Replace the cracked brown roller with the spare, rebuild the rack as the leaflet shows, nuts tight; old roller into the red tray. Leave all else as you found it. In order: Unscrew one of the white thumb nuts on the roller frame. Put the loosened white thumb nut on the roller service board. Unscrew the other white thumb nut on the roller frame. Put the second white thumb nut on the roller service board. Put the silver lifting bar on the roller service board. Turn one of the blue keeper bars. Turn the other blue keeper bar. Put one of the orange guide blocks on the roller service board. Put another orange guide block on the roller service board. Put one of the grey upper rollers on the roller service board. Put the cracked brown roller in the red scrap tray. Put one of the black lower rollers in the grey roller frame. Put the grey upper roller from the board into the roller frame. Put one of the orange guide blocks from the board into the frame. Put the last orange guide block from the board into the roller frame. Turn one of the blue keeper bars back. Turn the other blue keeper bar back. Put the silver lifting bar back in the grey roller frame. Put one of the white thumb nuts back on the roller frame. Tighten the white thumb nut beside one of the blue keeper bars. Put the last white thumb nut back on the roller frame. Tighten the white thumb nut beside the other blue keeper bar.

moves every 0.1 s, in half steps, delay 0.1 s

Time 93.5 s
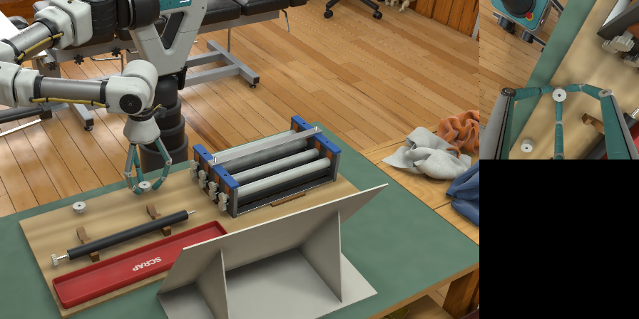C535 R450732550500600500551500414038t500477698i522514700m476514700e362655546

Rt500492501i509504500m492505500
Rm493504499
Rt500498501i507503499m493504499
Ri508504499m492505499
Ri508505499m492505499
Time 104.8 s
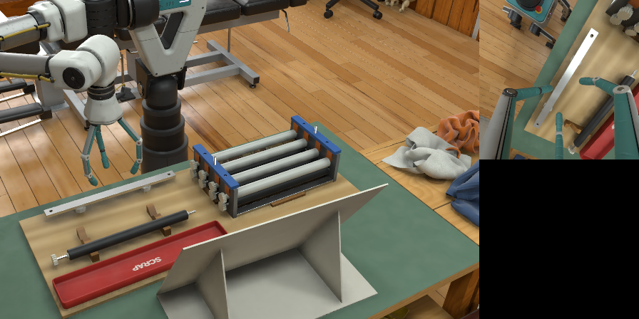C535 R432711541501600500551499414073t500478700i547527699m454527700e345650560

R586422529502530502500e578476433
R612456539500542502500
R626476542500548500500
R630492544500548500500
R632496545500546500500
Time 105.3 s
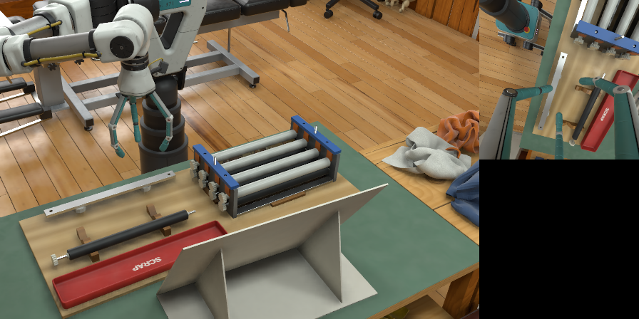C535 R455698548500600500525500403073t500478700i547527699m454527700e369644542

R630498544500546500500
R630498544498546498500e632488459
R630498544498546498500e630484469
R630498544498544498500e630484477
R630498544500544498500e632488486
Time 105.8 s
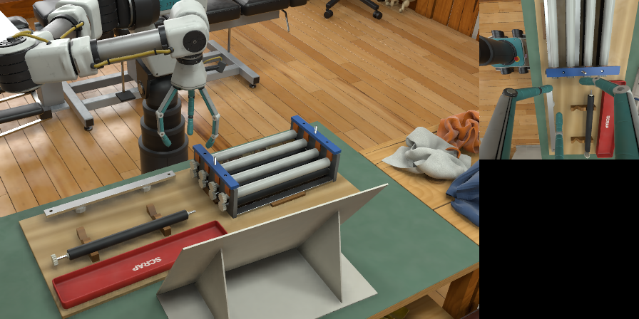C535 R483698557499600500491500400073t500478700i547527699m454527700e401640533

R630498544500544498500e630486495
R630496544500546498500
R630496544498546498500
R630498544498546498500
R630500542498544498500
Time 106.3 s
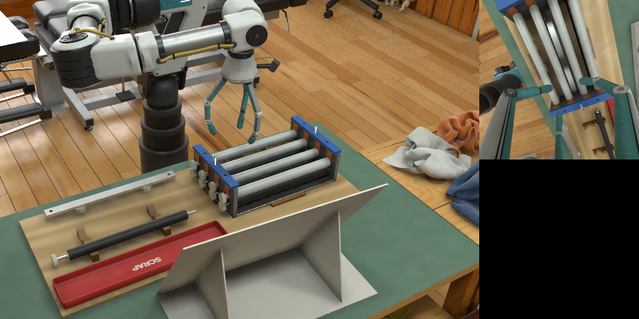C535 R509698565499600500461500408073t500478700i547527699m454527700e425638533

R630498544498544498500
R630498544498544498500
R630498544500546498500
R628498544500546498500
R626500543498552498500
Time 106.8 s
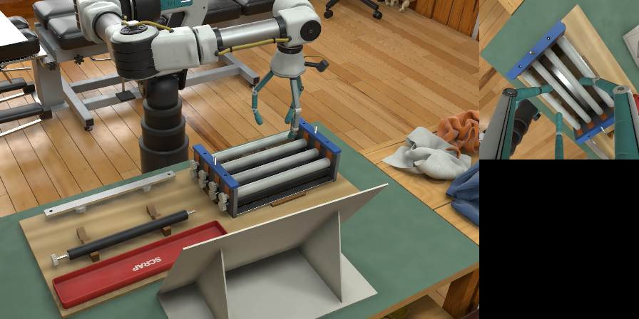C535 R537698574499600501432500426073t500478700i547527699m454527700e453636541

R620502542498554500500
R603510536498542498500
R580516528
R548516516
hold
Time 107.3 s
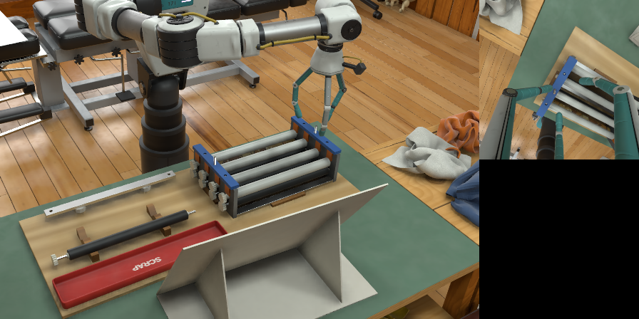C535 R561701582500600501414500449073t500478700i547527699m454527700e476636555

R505500503
hold
hold
R501520504
R501542506500500502500
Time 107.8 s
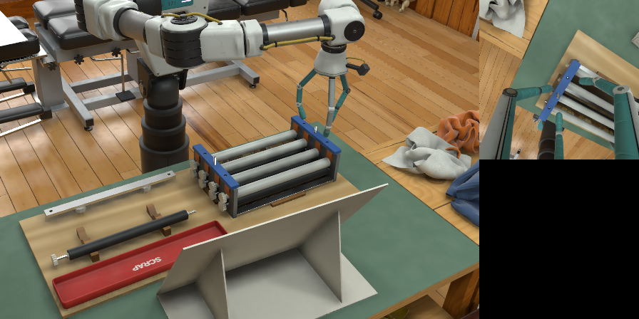C535 R561701582500600500414500449073t500478700i547527699m454527700e476636555

R501558506
R501556504
R499536504
R499518504
hold
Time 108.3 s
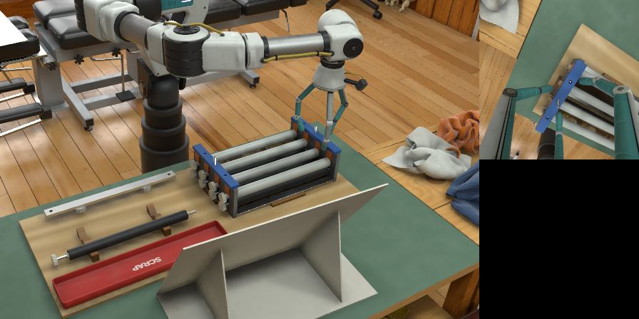C535 R561711582499600500414499449073t500478700i547527699m454527700e477641555

hold
hold
Rt500517499i486492500m514492500
hold
Rt500517498
Rt500511497i492494499m508494499
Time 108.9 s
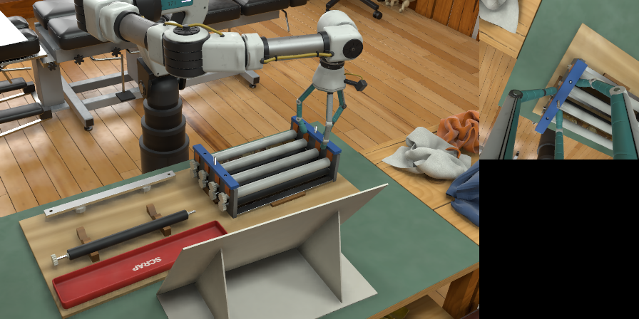C535 R561712582499600500414500449050t500491700i536522700m463523700e477642555

Rt500517495i490491499m510490498
Rt500522492i488487498m513487497
Rt500524491i486483498m515483497
Rt500526488i485480497m517479496
Rt500527488i483476496m518476495
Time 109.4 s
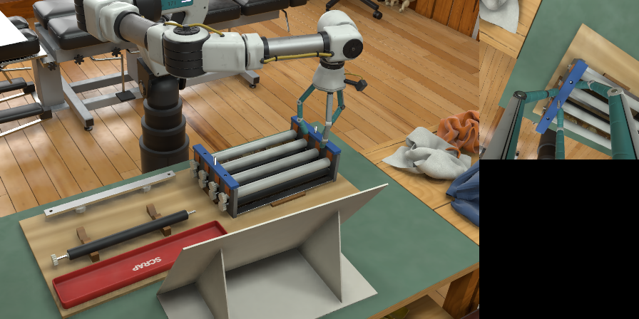C535 R561712583500600500414500449046t500494700i534523700m466523700e477642555

hold
hold
R500484502
R502472502500494500500
R503470507500464500500
R505480513500430500500
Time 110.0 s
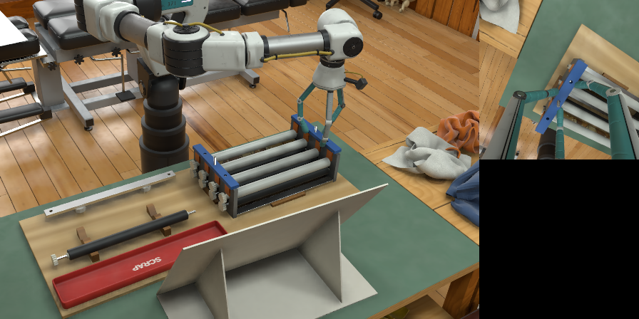C535 R562709582500600500415500447045t500493700i534522701m466522700e477640555

R504492517500406500500
R504496517500396500500
R500498518500394500500
R498498518500392500500
R494498517500392500500
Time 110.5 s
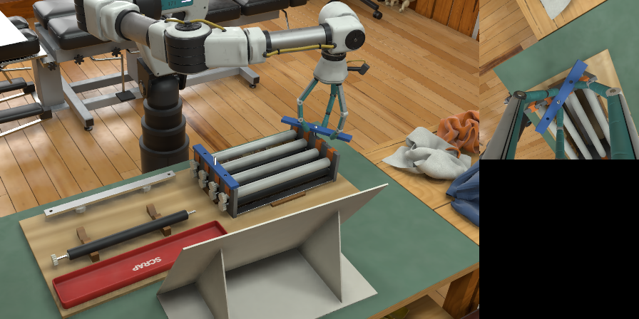C535 R562707585500600500462500408045t500493700i534522701m466522700e478640557

R492498517500392500500
R491500514500396500500
R491506512500406500500
R494516509500436500500
R497526505
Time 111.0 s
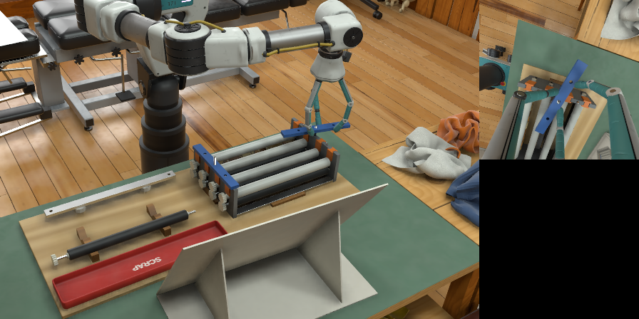C535 R561708588500600500539500408045t500493700i534522701m466522700e478641556

R499522504
hold
R502502502
hold
hold
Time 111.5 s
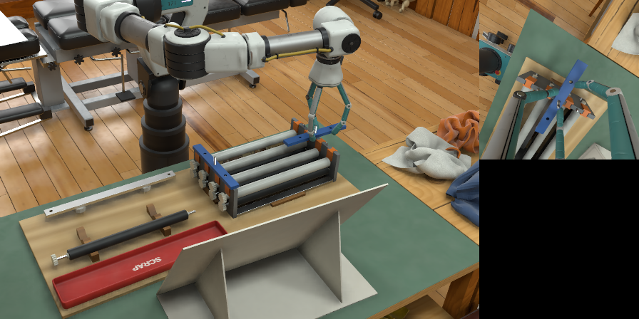C535 R560712589500600500551500414045t500493700i534522701m466522700e478643556

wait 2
Rt500488499i515509500m485509500
Rt500491497i523513499m477513499
Rt500492496i525515499m475515499
Rt500487500i510506499m490506499
Rt500492502i495496499m505496500
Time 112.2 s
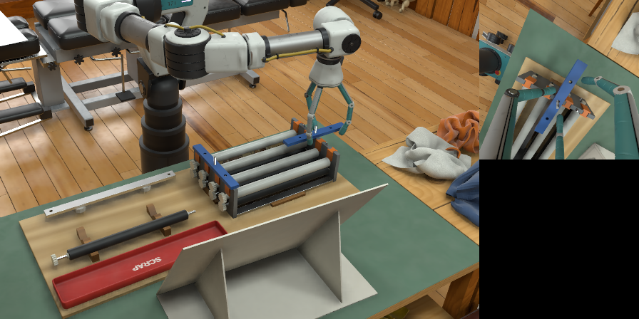C535 R560712588500600500551500414086t500484696i557535700m443535699e478643556

Rt500495503i490492500m510492500
Rt500501502i492494500m508494500
Ri496497500m504497500
hold
Rm501499500
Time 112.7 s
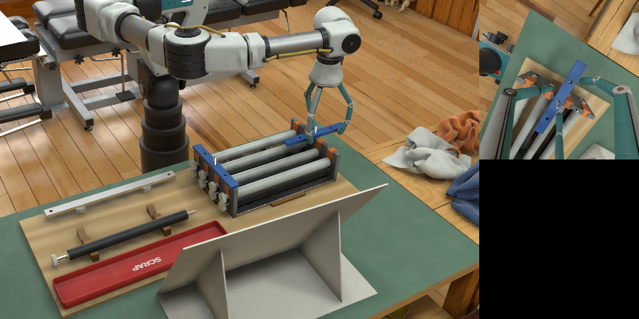C535 R560712588500600500551500414074t500477700i547527700m453527699e478643556

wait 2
R500476502
R498452502
R485430493
R467428481500504502500
R443444463500532502500
R422466446500562500500
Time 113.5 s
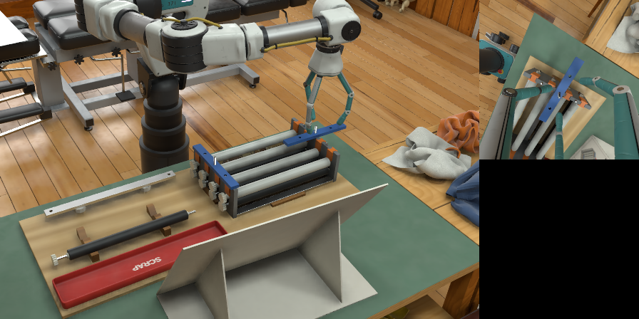C535 R557701586500600500550500413074t500477700i547527700m454527699e473637553

R404484434500582500500
R393494428500584500500
R387498425500582502500
R388498423500582502500
R386498422500582502500e377498453
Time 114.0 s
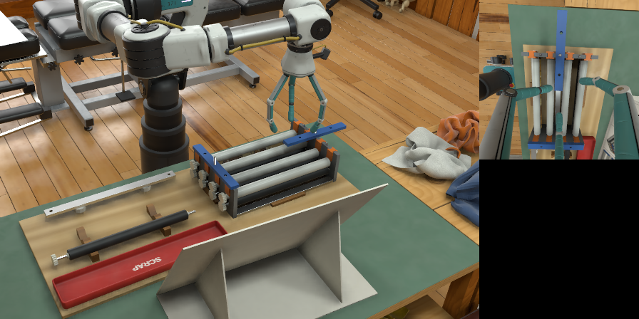C535 R536698571500600500494500400074t500477700i547527700m454527699e450636539

R388498423500582502500e375498461
R387498425500582500500e374498469
R391498425500582500500
R398500431500586502500
R409502439502586502500
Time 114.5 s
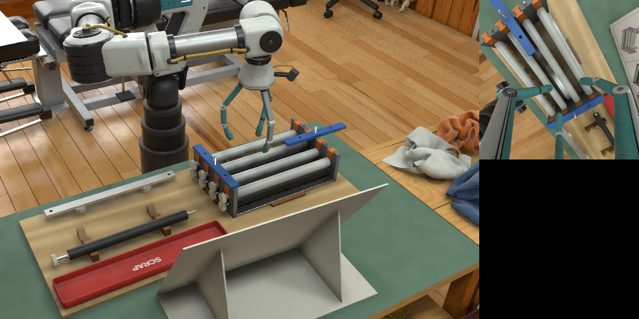C535 R514698556501600500442500419074t500477700i547527700m454527699e428636533

R425510449502564502500
R437516458
R461514473
hold
hold
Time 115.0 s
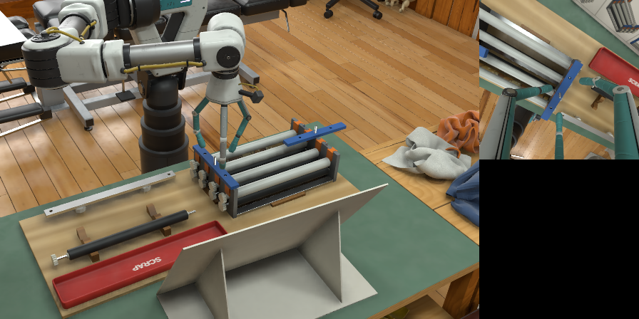C535 R497701544500600500414500449074t500477700i547527700m454527699e410638532

hold
R503520505498500500500
R505542505
R505558507
R503556503
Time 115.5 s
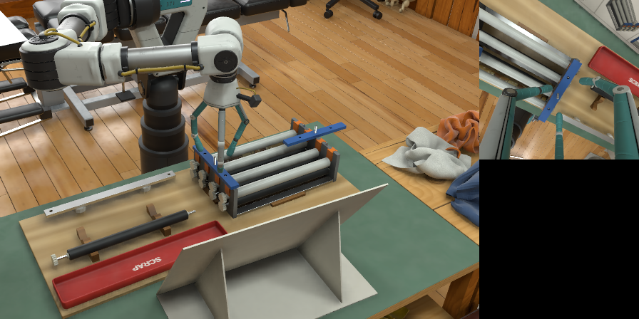C535 R497705544500600500414500449074t500477700i547527700m454527699e410641532

R502536502
R500518502
hold
hold
hold
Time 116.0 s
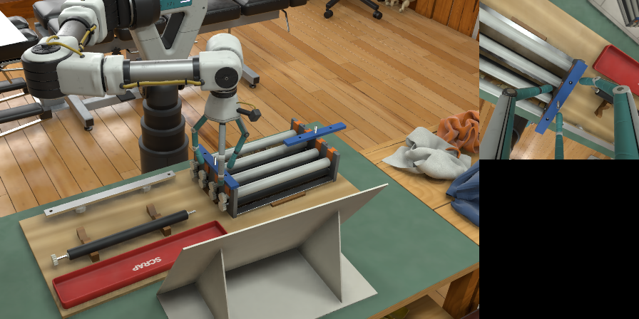C535 R497712544500600500414500449074t500477700i547527700m454527699e410643532

Rt500513500i490494500m510494500
Rt500517499i486492500m514492500
Rt500517498
Rt500510498i491494500m509494500
Rt500514496i489491498m511491499
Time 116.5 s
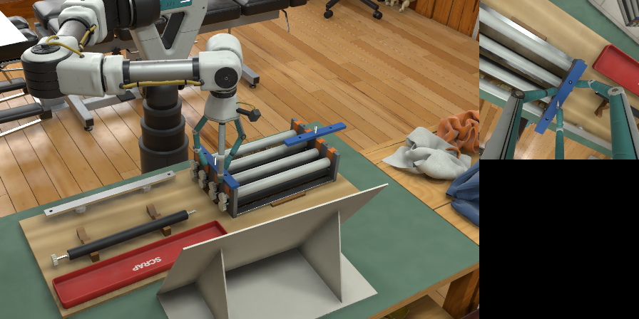C535 R497712544500600500414500449049t500492700i536523700m464523700e409643532

Rt500519494i487488498m513488499
Rt500523492i486485497m514485498
Rt500525490i485481496m514482497
Rt500527488i485478495m515479495
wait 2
R501482504
R501470504500494502500
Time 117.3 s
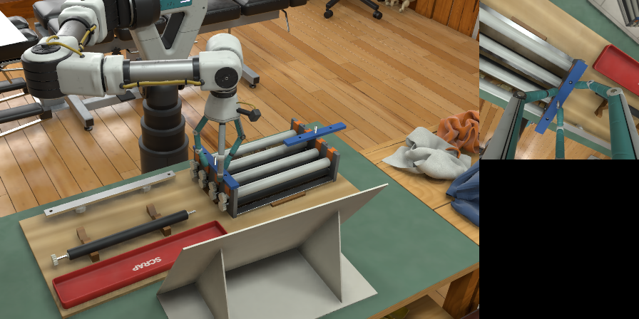C535 R497712544500600500414500449045t500493700i533522700m467522700e410643532

R504468509500466502500e504482501
R507480514500432502500
R509492516500406500500
R506496518500394500500
R502498519500392500500
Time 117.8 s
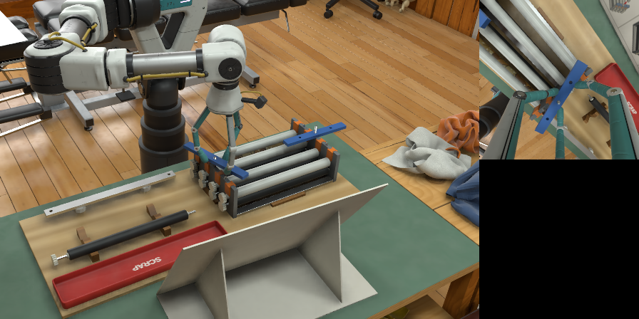C535 R498708546500600500448499415045t500493700i533522700m467522700e411641532

R500498520500392500500
R496498520500392500500
R494498517500394500500e492502500
R493500515500398502500
R493504513500406502500
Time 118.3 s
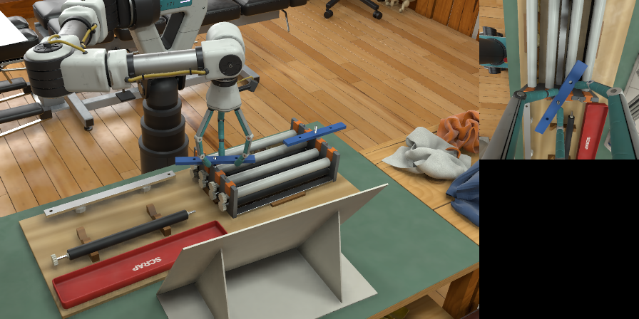C535 R497708549500600499525499403045t500493700i533522700m467522700e411642532

R494516509502436502500
R499526506502466500500
R501522504
R501512504
hold
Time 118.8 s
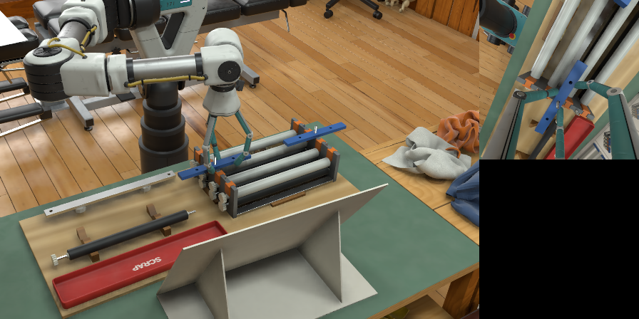C535 R496712550500600500552500414045t500493700i533522700m467522700e410645531

hold
Rt500486500i512507500m488507500
Rt500489498i522513499m478513499
Rt500491496i525515499m475514499
Rt500488500i514508499m486508499
Rt500493502i497497500m503497500
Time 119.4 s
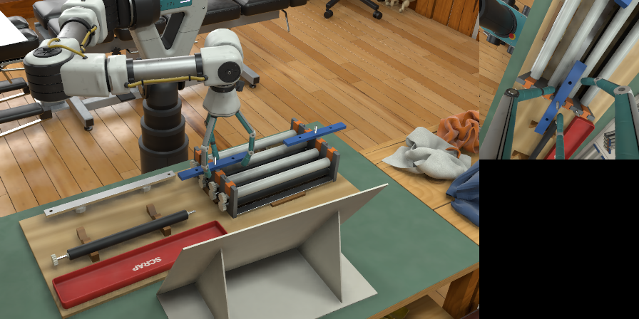C535 R496712550500600500551500414081t500483697i553533699m447533700e410645531

Rt500497502i491493500m509493500
Rt500502501i491493500m509493500
hold
hold
hold
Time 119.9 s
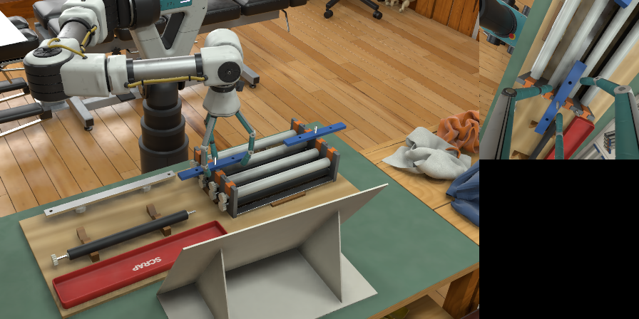C535 R496712550500600500551500414074t500477700i547527699m453527699e410645531

hold
R502478502
R499456504
R492436509498504500500
R484432515498514500500
R480448516498542500500
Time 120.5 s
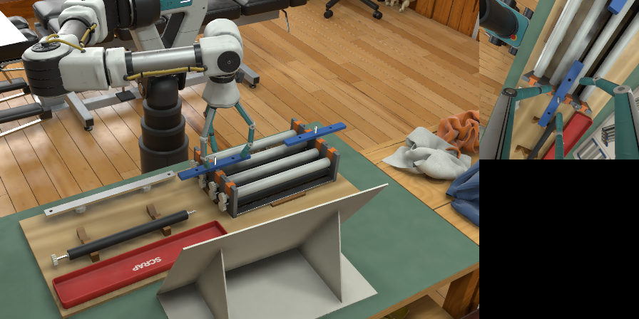C535 R495703551500600499549499413074t500477700i547527699m453527699e410641532

R478470518500572500500e479480504
R476488517500594500500e475486503
R473494521500602500500e471492502
R471496522500602500500e469492503
R469498522500602500500
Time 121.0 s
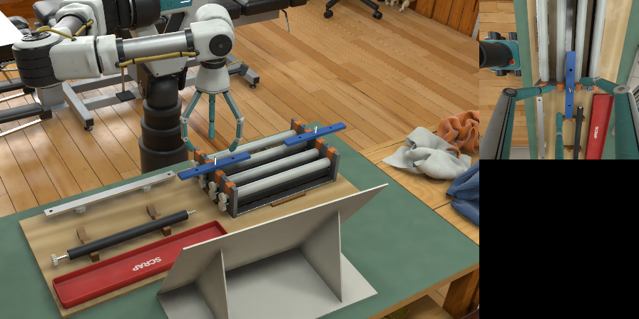C535 R490700554500600499495499400074t500477700i547527699m453527699e406638532

R471500520500604500500
R473504521500604500500
R477508520500602500500
R477512520500594500500
R475528519500566500500e473510502
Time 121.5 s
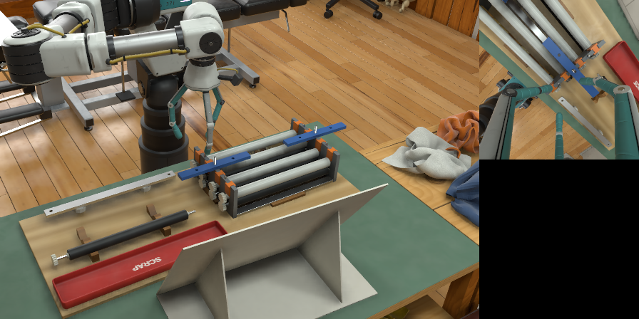C535 R484701559500600499423499437074t500477700i547527699m453527699e400637533

R478542518e469514501
R485538511500510500500e477516501
hold
R499504504
hold
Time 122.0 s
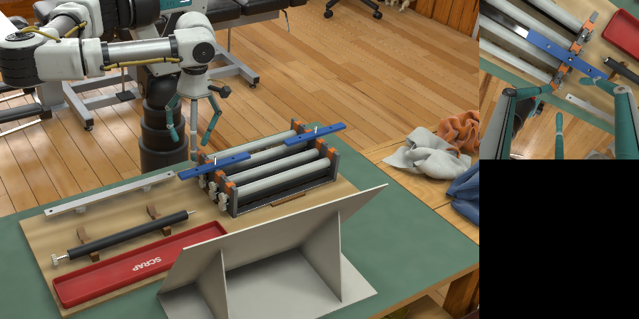C535 R481707560500600499414499449074t500477700i547527699m453527699e397639533

hold
Rt500485500i481488500m520488500
Ri483490502m518489501
Rt500488500i483490501m517490501
Ri484491500m516490500
Ri483490499m517490499
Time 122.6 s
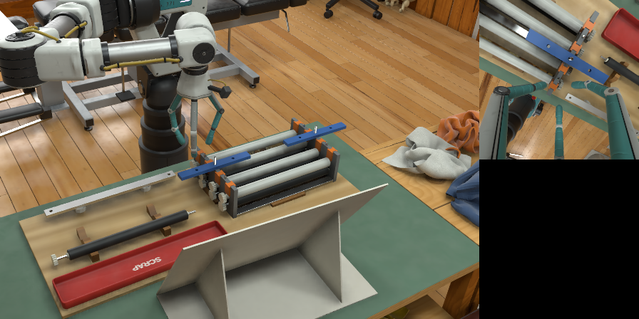C535 R481707560500600499414499449057t500463700i530517701m471517700e397639533

Ri483490499m517490498
Ri484491498m515492498
hold
hold
hold
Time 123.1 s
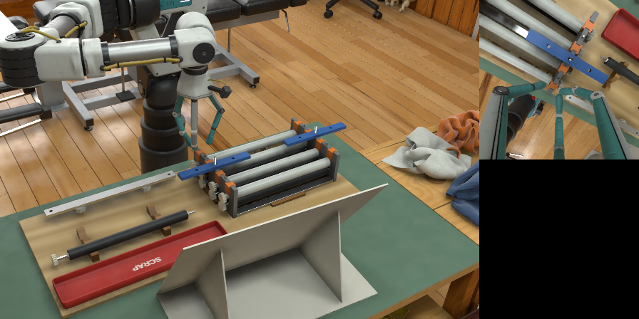C535 R481707560500600499414499449020t500462700i505502699m495503699e397639533

hold
R499514504
R500530502
R500542502
R502540502
R503530505
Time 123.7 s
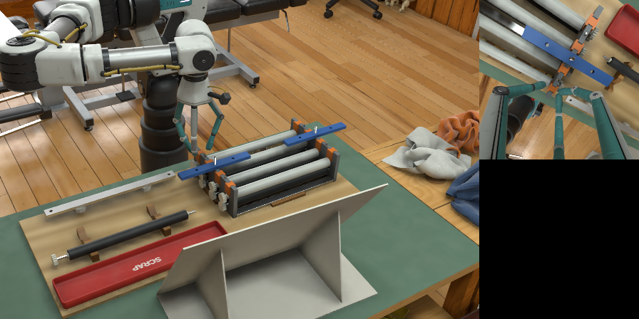C535 R480713560499600500414499449020t500462700i505502699m495503699e397642533

R507518508
hold
R505502505
hold
hold
Rt500518500
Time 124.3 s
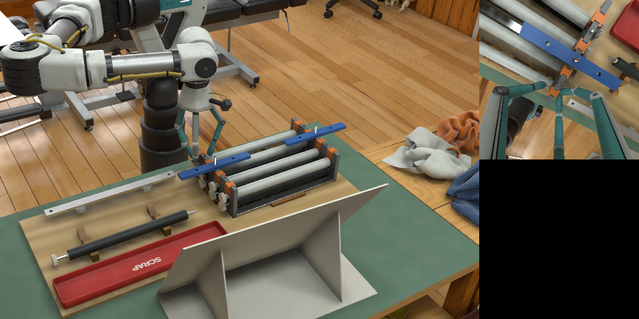C535 R481716561500600499414499449020t500462700i505502699m495503699e398643533

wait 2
Rt500508499
Rt500511498
Rt500515497
Rt500518495
Rt500519494i496496498m504496498
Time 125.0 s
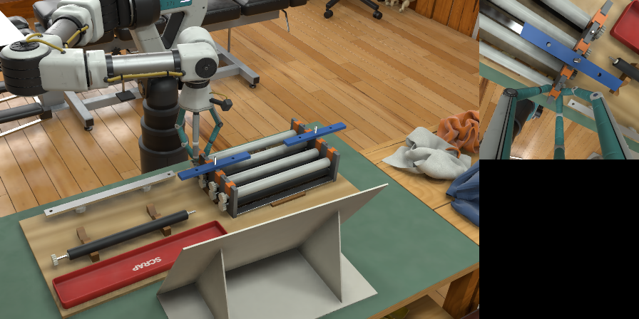C535 R482716561500600500414500449011t500478701i505504699m495504699e398643533

Rt500520492i494493496m506493496
Rt500521492i492490495m508490495
Rt500522492i490487494m509488494
Ri489485493m511485493
Rt500524493i487483492m513483492
R496494501
R498476502
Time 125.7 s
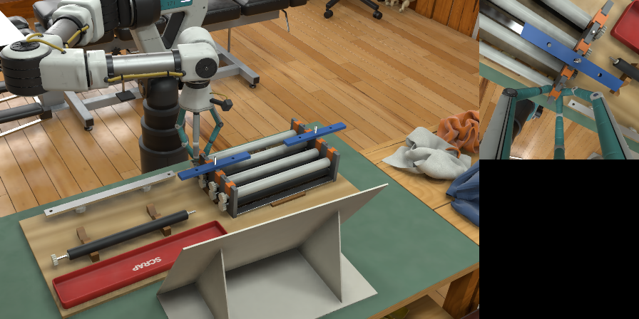C535 R482716561500600500414500449009t500478699i504503698m495503698e398643533

R498458502500500500500
R500442502
R496434499
R484426490
R466424476t500503499i498499499m502499499e452470512
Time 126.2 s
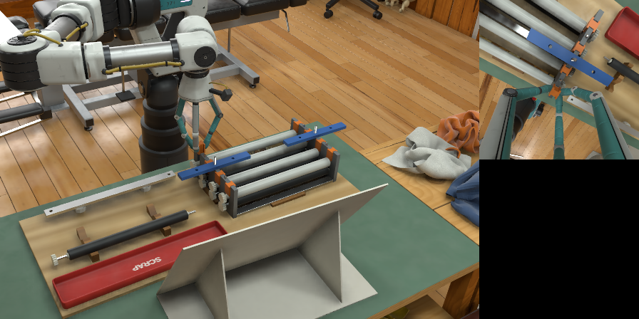C535 R481708561500600500414500449009t500478700i504503698m496503698e398640533

R436440455t500505499i497498499m504498499e418482521
R409462437t500508499i495497499m505497499e389500531
R391484425t500511498i493494498m507494498e375518541
R386492422t500513497i491491496m509491496e375518549
R388496423t500514496i489489494m510489495
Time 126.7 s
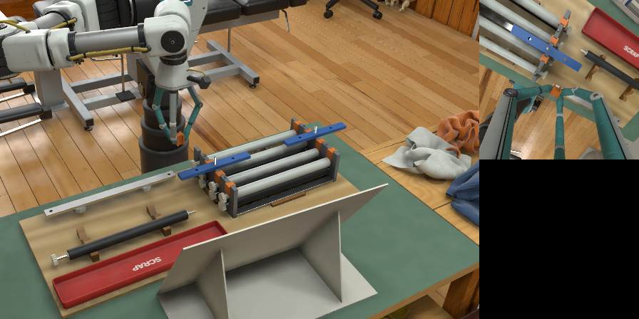C535 R465697549500600500414500449010t500478700i505504699m495504699e375638540

R388498421
R388502421
R392514423
R402540432
R418572443500500502500
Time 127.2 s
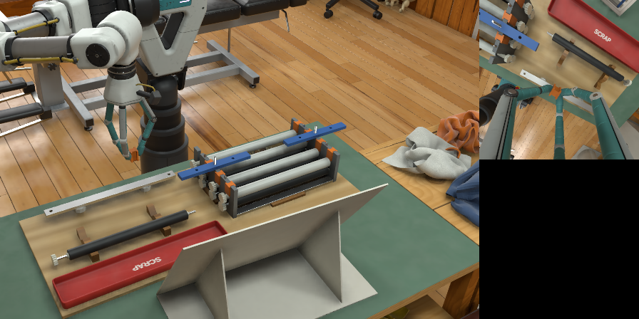C535 R440699531501600500414500449009t500478700i504504699m495504699e354643552

R444602463
R471618482
R489608494
R498584500
R500548502
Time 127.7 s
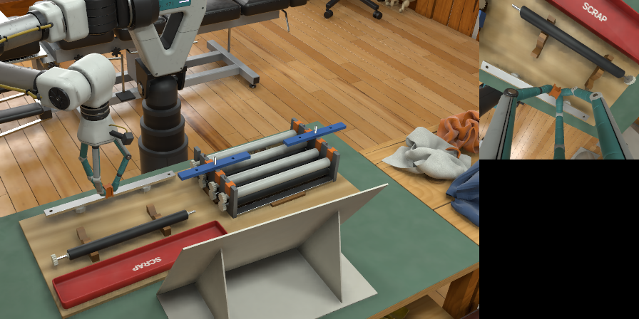C535 R431719525500600501414500449009t500478700i504504699m495504699e349648557

hold
hold
hold
R503508503
R504518501e502498498
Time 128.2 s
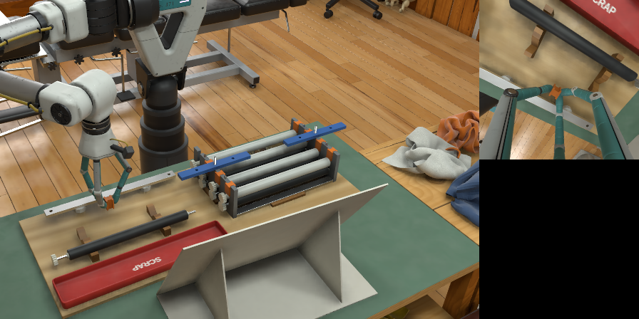C535 R430725524500600500414500449009t500478700i504504699m495504699e348650557

R504526501
R504522501
R502514502
R502506502
hold
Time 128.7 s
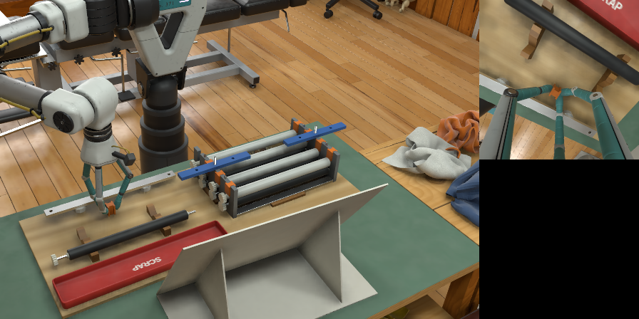C535 R431730524500600500414500449009t500478700i504504699m495504699e349650556

hold
hold
Rt500483500i513507500m487507500
Rt500484499i512507498m488507498
Rt500484499i511507498m489507498
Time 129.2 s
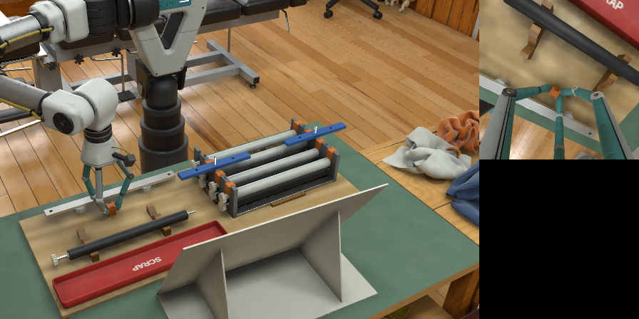C535 R431730524500600500414500449029t500466700i512508698m487507698e349650556

Rt500489499i505503500m496503500
Rt500497500i499499502m501499502
Rt500502500m502498502
Ri497498501m503498501
Rt500503500
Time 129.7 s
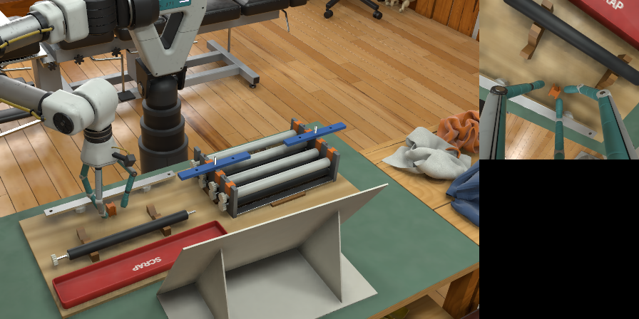C535 R431730524500600500414500449035t500461699i514509699m486508699e349650556

Rm501499500
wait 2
R501476504
R501450504
R502420502
R502402502
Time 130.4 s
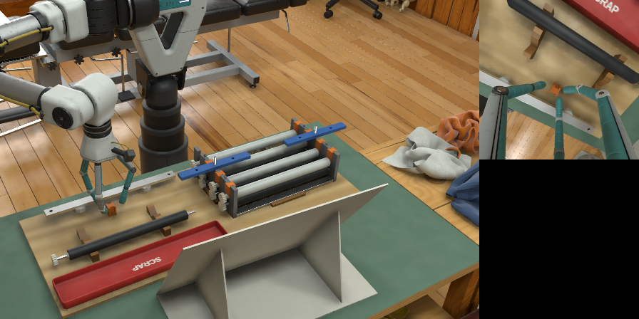C535 R431723524500600500414500449033t500462699i514508699m487508699e348649557

R510386508
R525380518
R553398538e535470471
R580428554500498500500
R602460569
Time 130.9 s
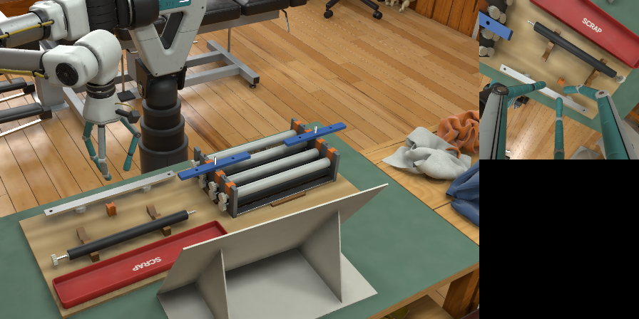C535 R436703528500600500414500449033t500462699i514508699m487508699e351645554

R613480575
R616492578
R616498578e599482448
R614498578e604478453
R614498578
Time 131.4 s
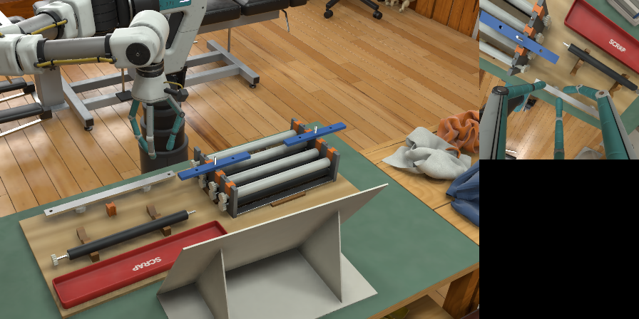C535 R463700545500600500414499448033t500462699i514508699m487508699e376639540

R614496578
R614498578
R614498578
R614498578e630486485
R615498576500502498500e628486493
